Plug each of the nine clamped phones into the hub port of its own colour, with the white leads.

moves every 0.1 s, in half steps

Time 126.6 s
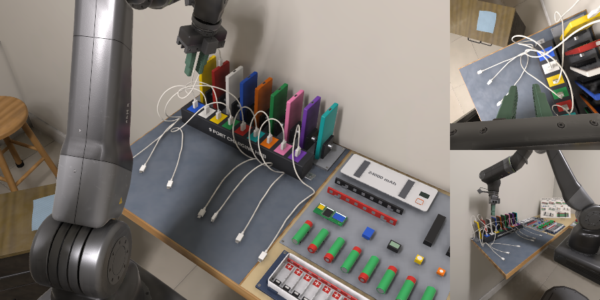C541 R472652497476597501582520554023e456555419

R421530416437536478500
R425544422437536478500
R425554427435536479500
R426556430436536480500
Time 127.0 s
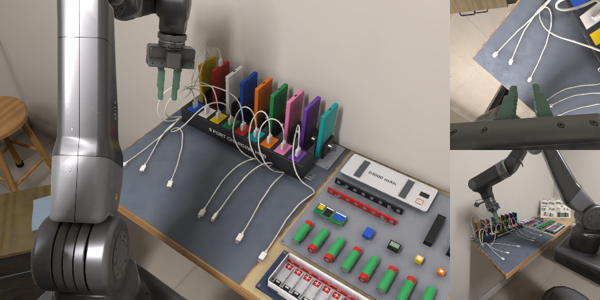C541 R456662481486591462595523520023e445558425

R428564433437536478500
R435570437437534478500
R444582446438534480500
R455590455445534481500
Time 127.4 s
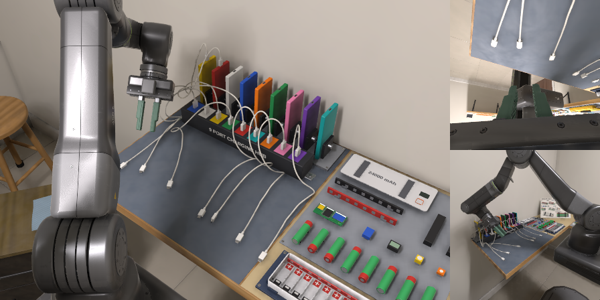C541 R443678469485568429599508487023e438574440

R470584467460524487500
R481570475477514493500
R488550483490506497500
R493534487
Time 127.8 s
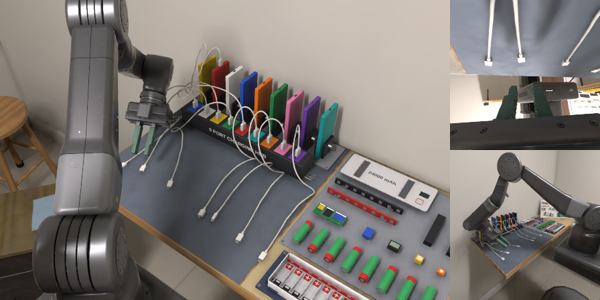C541 R439692465482557420597500477023e437589450

R496516494
hold
hold
hold
R500508500
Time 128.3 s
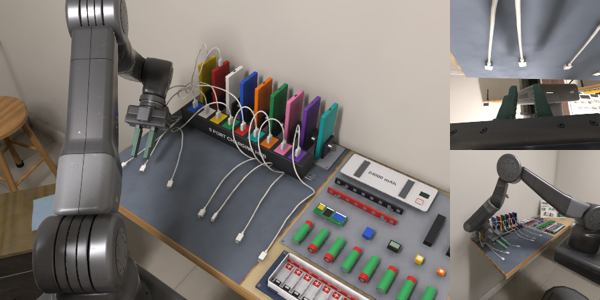C541 R439694464481557420597500478023e437590451

R500518500500502500500
R502526501
R502530501500502500500
R501530498
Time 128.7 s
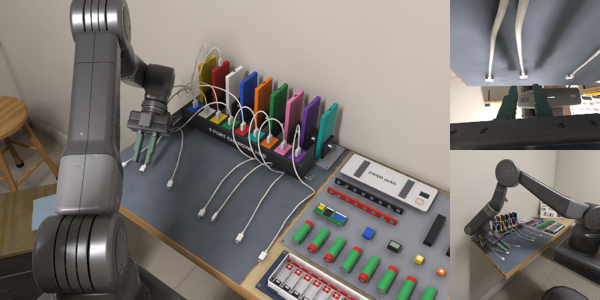C541 R439699465480557420597500476023e437594453

R499526497
R501518498503502499500
R501510498
R501504498500500500500
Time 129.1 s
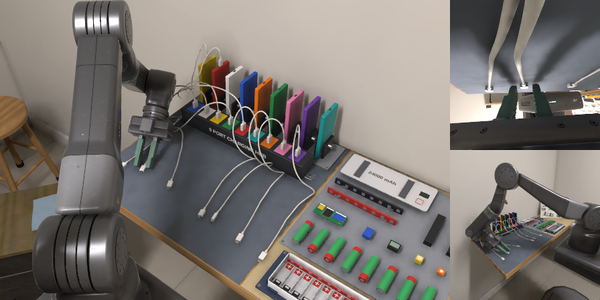C541 R439703465480558421597500475023e437597454

hold
hold
R500498496500500500477
hold
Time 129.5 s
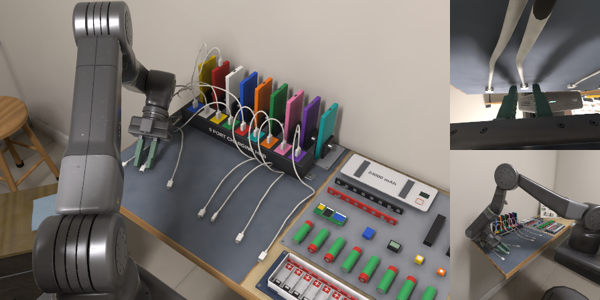C541 R439703465480557420597500476022e437597454

hold
hold
hold
R501498498
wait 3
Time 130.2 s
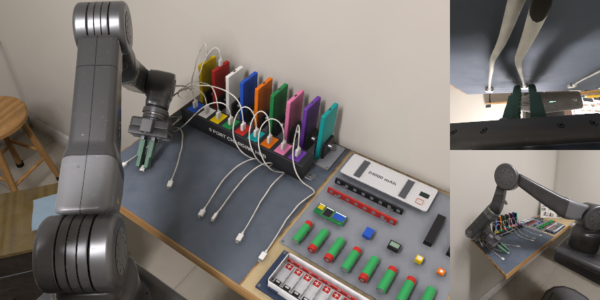C541 R439703465480557420597500476011e437597454

R503484499
R504466502502500501500
R506442505508496502500
R509422509515492505500
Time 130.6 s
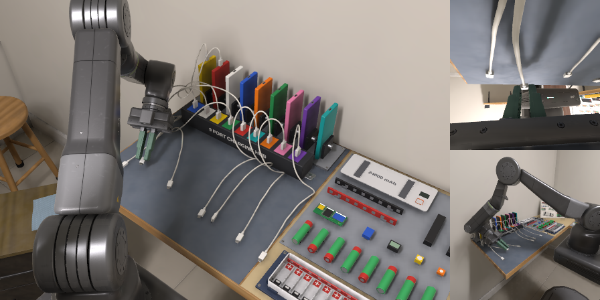C541 R440695466481560422597502478011e437592452

R517402515530482511500
R527394522546474516500
R546398534555468519500
R563410545557466520500
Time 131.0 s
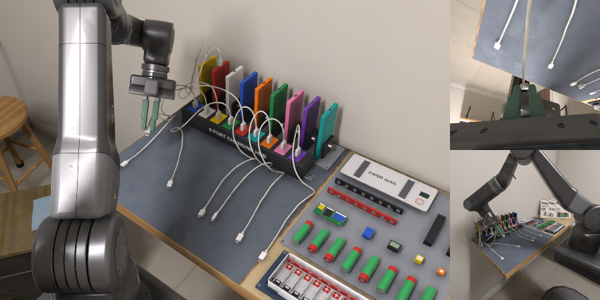C541 R447674473486581443598518500011e439570437

R580426555559464520500
R588438562562464520500
R593444564564464520500
R594444562564464520500
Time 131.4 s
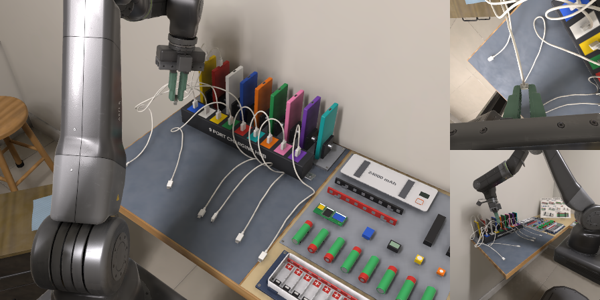C541 R466661486482596480590525536011e449558424

R594444562564464520500
R593448564564464520500
R593456569564464520500
R592470575562464520500
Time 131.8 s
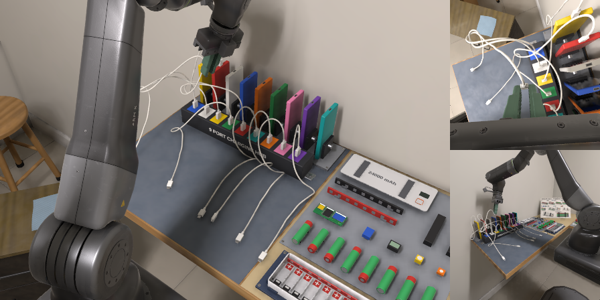C541 R486651501467593517573514567011e461555418

R583494584555468519500
R572516589546474516500
R554532580527484509500
R536538563512494504500
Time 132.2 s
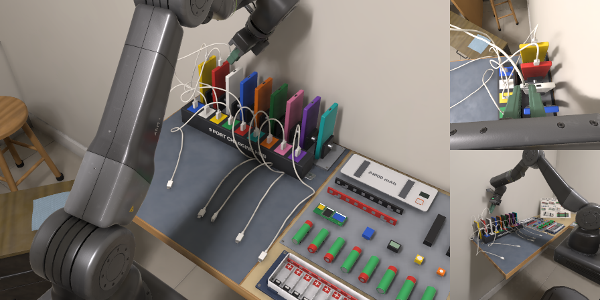C541 R499654517455583534561501579011e476567426

R518538540
R509532522
R503522508
R499514502
